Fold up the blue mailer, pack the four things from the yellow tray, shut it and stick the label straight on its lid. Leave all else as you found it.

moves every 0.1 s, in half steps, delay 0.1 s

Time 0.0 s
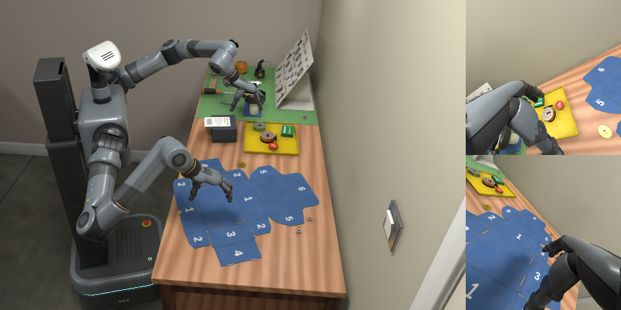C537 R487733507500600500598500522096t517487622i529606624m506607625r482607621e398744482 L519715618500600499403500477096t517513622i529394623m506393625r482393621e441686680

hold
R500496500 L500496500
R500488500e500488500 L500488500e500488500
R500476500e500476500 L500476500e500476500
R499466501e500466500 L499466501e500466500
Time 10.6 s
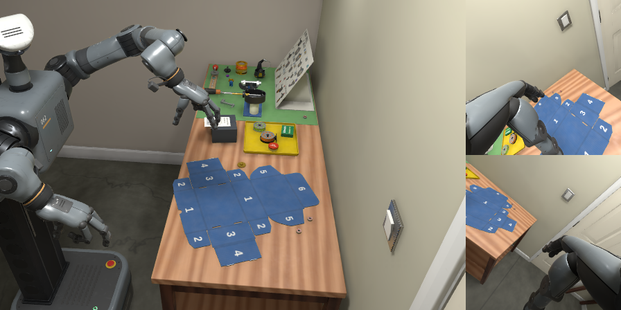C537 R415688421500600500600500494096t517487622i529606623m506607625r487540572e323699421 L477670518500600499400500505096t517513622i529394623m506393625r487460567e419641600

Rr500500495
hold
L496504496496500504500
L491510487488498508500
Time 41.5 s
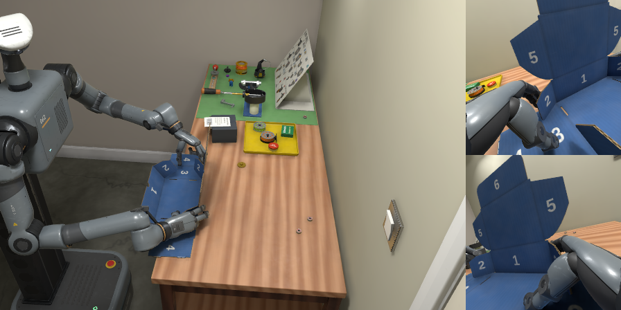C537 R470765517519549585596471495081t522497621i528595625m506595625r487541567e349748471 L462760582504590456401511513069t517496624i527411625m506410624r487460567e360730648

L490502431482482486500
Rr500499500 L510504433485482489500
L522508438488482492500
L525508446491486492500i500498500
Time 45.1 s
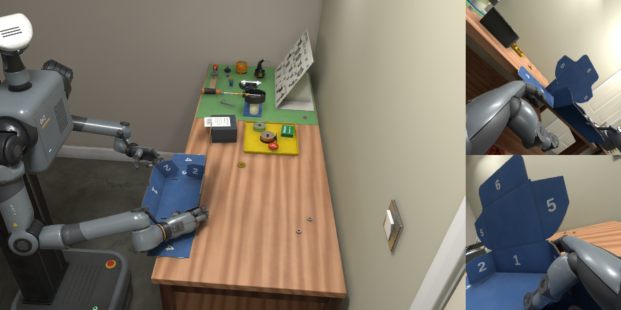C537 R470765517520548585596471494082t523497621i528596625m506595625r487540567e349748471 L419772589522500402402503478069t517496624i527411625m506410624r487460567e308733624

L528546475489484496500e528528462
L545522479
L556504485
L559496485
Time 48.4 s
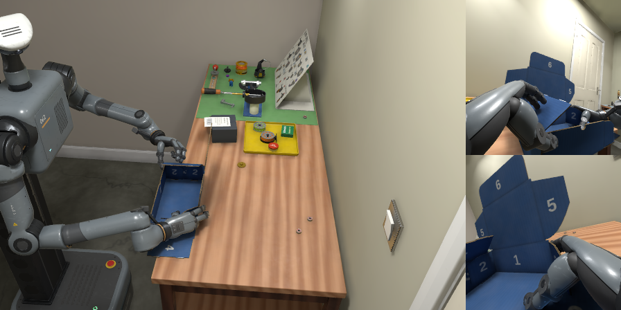C537 R470765517519548585596471494081t522498621i528594625m506595625r487540566e349748471 L447747566514548413415551515064t516496623i527415625m506415624r487460564e343727652

L509508486530518519500
L509508489530518519500
Ri500500501 L508510491532518518500
L505512490532518512500
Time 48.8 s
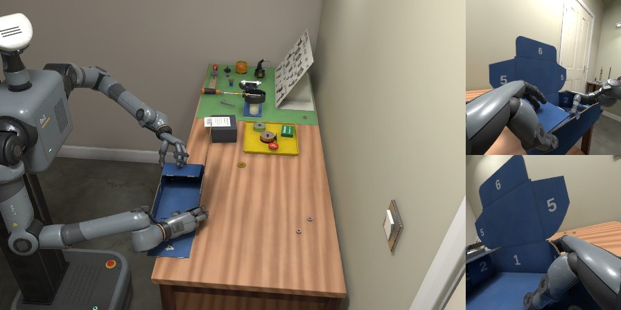C537 R470765517520548585596471494081t522498621i528594625m506595625r487540567e349748471 L447748564494565424414534537065t516496623i527415625m506414624r487460565e361710663

Ri500500501 L502510493531520508500
Ri500499500 L500510494531522505500t500497500
L499508496530524500500
L497508497529524496500
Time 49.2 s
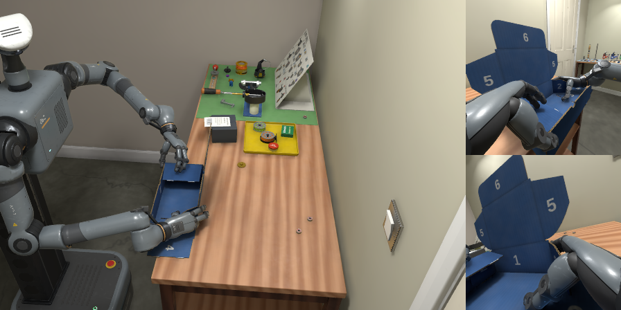C537 R470765517520548585596471494082t523498621i528596625m506595625r487540567e349748472 L446751564479582446420518558064t517494623i527415625m506413624r487460565e373704663

L499508499527526495500
Ri500499500 L501506501523528490500
Rr500500499 L501504504516530485500
L501504504514532485500
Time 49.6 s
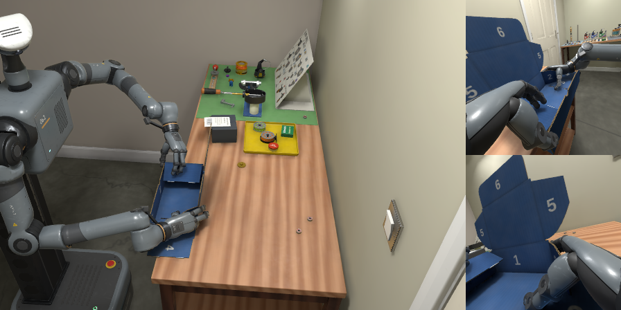C537 R470765517520548585596471494081t523498621i528595625m506595625r487540567e349748472 L445752564477591465432511573063t518493623i527415625m506413624r487460565e378702661

L504504504514532485500
L505504503512532484500
L508504506511530482500
Rr500499501 L511504506508528482500
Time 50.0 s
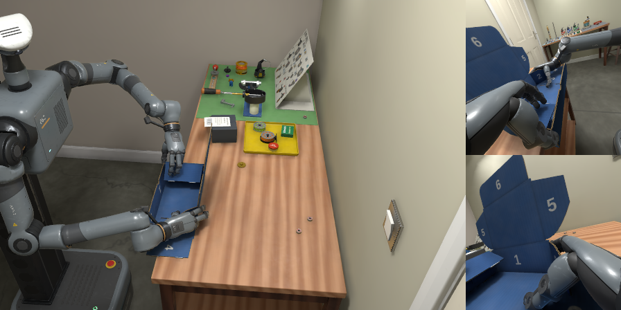C537 R470765517520548585596471494081t523498622i528595625m506595625r487540566e349748472 L445752566483597480455510589061t520492623i527415625m506413624r487460565e383701660

L514504507505528482500t496504500i500496500m500498500
L512506505504530483500t497500500i500501500m500501500
L511506504504524486500m500503500
L508506501502512493500t499501500i500499500m500499500r500500501
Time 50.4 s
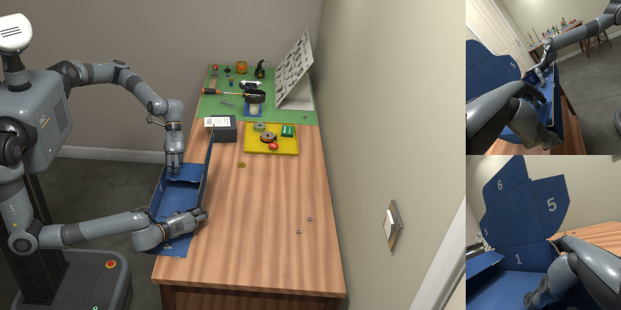C537 R470765517520548585595471494081t523498622i528595625m506595625r487540566e349748472 L446753567491599487474511596064t518493623i527413625m506413624r487460565e384701659

Rr500500501 Lt500504500i500496500m500497500
Lt500504500m500496500r500500501
L504502499500500500500
hold
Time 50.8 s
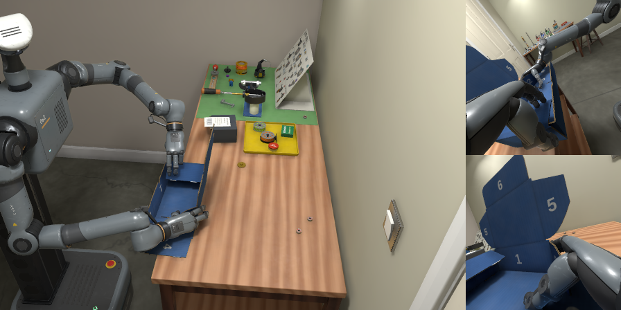C537 R470765517520548585595471494081t523498622i528595625m506595625r487540566e349748472 L447753568494599488480511597068t517495623i527411625m506411624r487460566e385701658

L506504498501502499500t500494500i500505500m500505500
Rr500501501 L504504496503508497500t500489500i499510500m500511500
L506504495504514496500t500487500i499512500m500512500
L507506496504516496500t500489500i499512500m500512500
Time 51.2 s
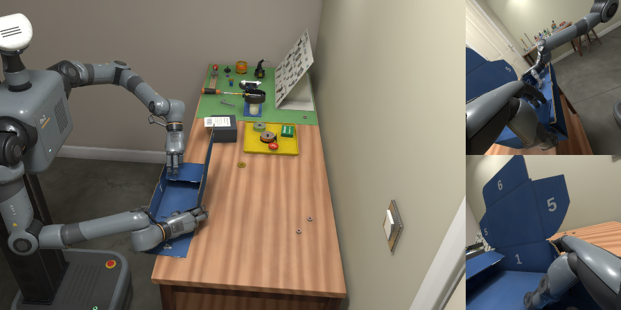C537 R470765517520548585596471494081t523498622i528595625m506595625r487540567e349748472 L447753567496599489483510598061t517491624i527416625m506413624r487460566e385701658

L509504495503514495500t500502500i500505500m500511500
L510504494503514495500i500504500m500501500
L509506492506514495500t498493499m500501499
L507510493512514492500t499492499r500500498
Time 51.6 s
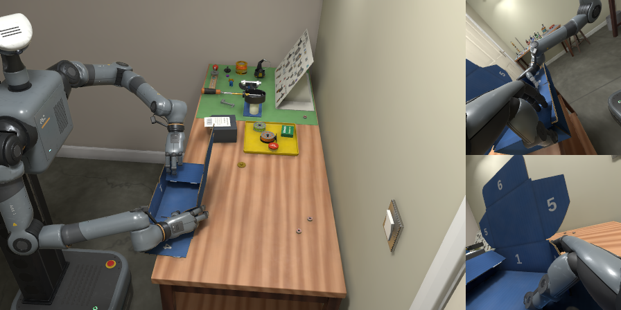C537 R470765517520548585596471494081t523498622i528595625m506595625r487541567e349748472 L448753566499600492496508600050t518490624i526426625m506422625r487460566e389702655

Rr500499500 L506514492519512491500t499490500i500502500m500502500
L505518490526510490500i500504499m500503500r500500498
L505522490532508491500t498493500
L505526490532508491500t498492499r500500499
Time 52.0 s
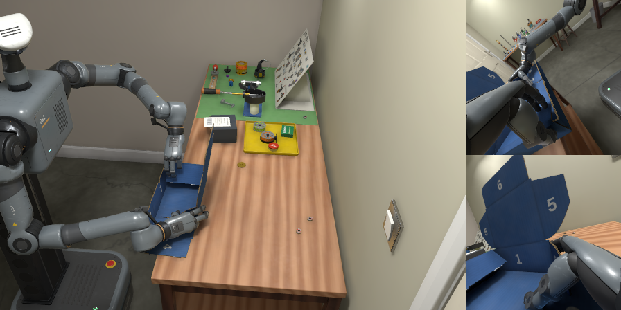C537 R470765517520548585595471494081t523498622i528595625m506595625r487540567e349748472 L448755566505600505504495600045t519487624i526428625m506423624r487460565e392702653

L505524490527508492500t498490499i500501500m500502500r500500499
L505518493514504495500t499489499r500500498
Lt499487499i500501500m500502499
Lt499486498i500502500m500502499
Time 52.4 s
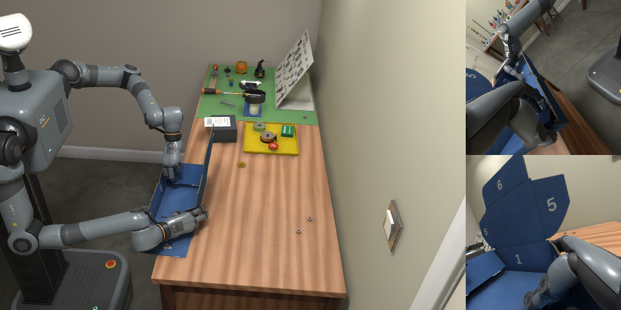C537 R470765517520548585595471494080t523498622i528595625m506595625r487540567e349748472 L449758566511597524507476597043t518487623i526430624m506426624r487460563e398701649

Lt499485498
Lt499485499i500503500m500502500r500499499
Rr500500499 Lt499484499
Lt499483498i500504499m500502500
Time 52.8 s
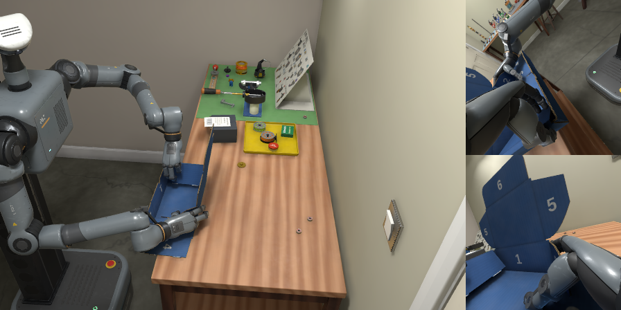C537 R470765517520548585595471494080t523498622i528595625m506595625r487540567e349748472 L449758566512597524507476597041t518486623i526430624m506428623r487459562e397701649

Lt499482498i500504499r500500499
Rr500499499 Lt499481497i500505499m500502499
Lt499480497
L505508493496502501500t499479497i500505499m500502499r500500499
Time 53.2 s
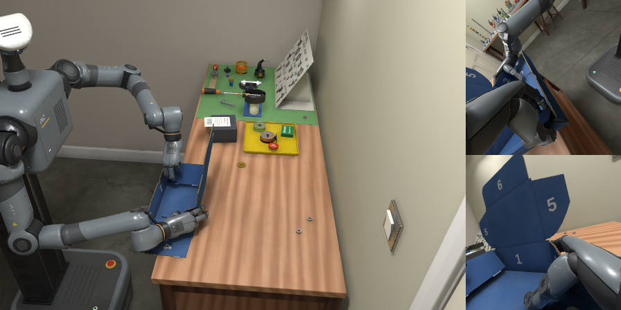C537 R470765517520548585595471494081t523498622i528595625m506595625r487540566e349748472 L449758566512596524507475597038t518485623i526431624m506430623r487459561e397701649

L506508495490502504500i500506499e494496508
L506506498486500505500t500478496
Rr500499500 L507506499483500505500t500474495i499510498m500505499
L507506499481500503500t500474494i499510498m500506499r500499499
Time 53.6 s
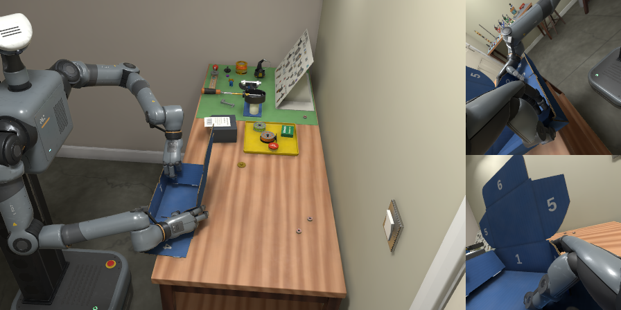C537 R470765517520548585595471494081t523498622i528595625m506595625r487540566e349748472 L449757567510598515507484598033t518482623i525433624m506432622r487459560e395700652

Rr500500501 L504506499481500503500t500473494i499511497m500506499
L506506498483502505500
L506508498481502506500t501475493m500503499r500500499
L506508498480500504500t501476493i500508498m500503499
